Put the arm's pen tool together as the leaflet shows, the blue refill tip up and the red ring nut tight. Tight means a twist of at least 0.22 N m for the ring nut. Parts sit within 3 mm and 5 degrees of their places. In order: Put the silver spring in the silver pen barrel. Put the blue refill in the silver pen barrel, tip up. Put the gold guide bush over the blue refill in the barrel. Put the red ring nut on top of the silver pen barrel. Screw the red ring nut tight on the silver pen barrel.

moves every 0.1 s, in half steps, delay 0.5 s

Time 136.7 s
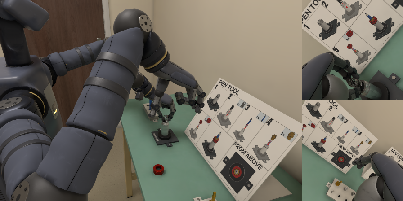C526 R517562362500600500595500531096t515488623i523606624m506606625r490540566l478539560e468563297 L519616447515599509401515500010t515466624i524439625m506444625r490458558l479459553e450552513

L498494500499500504500
L498494500494500511500
L498496500490500516500
L498498500489500518500
L500498500490500516500
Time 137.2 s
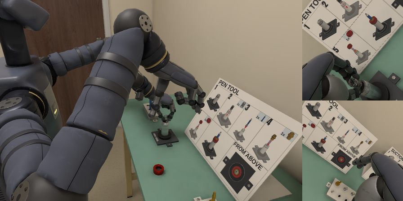C526 R517562362500600500595500531096t515488623i523606624m506606625r490540566l478539560e468563297 L519616447515599509401515501010t515466624i524439625m506444624r489457556l478458551e450552513

L502500502495500509500
L500502500499500504500
hold
hold
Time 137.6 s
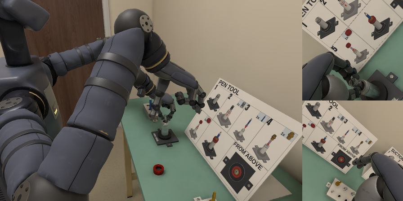C526 R517561362500600500595500531096t515488623i523606624m506606625r490540566l478539560e468563297 L518615447506600504400506500010t515466624i524439625m506444624r489457556l478458551e449552514

hold
L500502502
L500506502
L500508500
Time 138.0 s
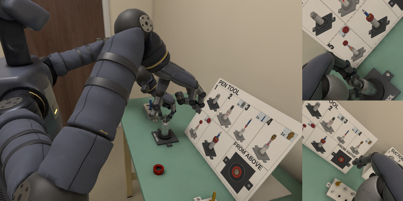C526 R517562362500600500595500531096t515488623i523606624m506606625r490540566l478539560e468563297 L518616447500600500400500500010t515466624i524439625m506444624r489457556l478458551e449553514

L500508500
hold
L500504500
hold
Lm500501500
